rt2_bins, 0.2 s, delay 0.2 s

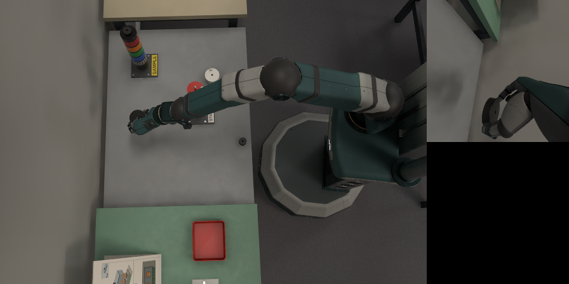R 785 56 170, 49 -45 -75, 68 73 1, 33, tips 15 13 125, 15 78 125, 6 45 63. Base. Camera 482 402 1478, 3 -22 -98, -99 -11 0

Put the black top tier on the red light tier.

0 106 116 155 128 128 125 207 128 128 128 128 128 128 128 128 128 128 128 128
